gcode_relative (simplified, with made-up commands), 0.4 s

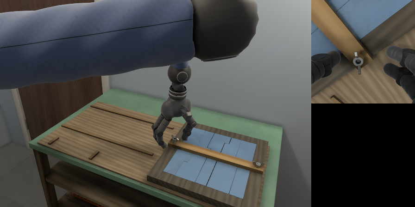R 754 -322 69, -1 2 -100, -93 37 2, 70, tips 0 -47 175, 15 45 177, -15 46 177. Base. Camera 133 -842 648, 63 62 -47, 71 -70 1

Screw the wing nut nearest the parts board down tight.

G91 G1 X-4.4 Y3.7 Z5.9 A-0.6 B-0.5 C0.0 S69.6
